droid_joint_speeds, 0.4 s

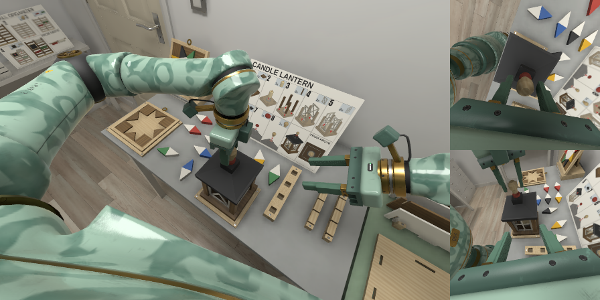R joints 68 61 -82 125 -89 42 -48, 370 -84 1074, 7 82 -57, 100 -9 -1, 58. L joints 80 35 -81 121 -140 119 131, 367 115 1058, 1 0 -100, 100 -4 1, 47. Torso joints 419. Base. Head 21 54. Camera 109 26 1446, 55 21 -81, 36 -93 0

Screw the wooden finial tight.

[0.00, 0.00, 0.00, 0.00, 0.00, 0.00, 0.00, 0.47, 0.00, -0.01, 0.00, -0.02, 0.01, 0.00, 0.01, 0.77, 0.000, 0.000, 0.000, 0.000, 0.00, 0.00]
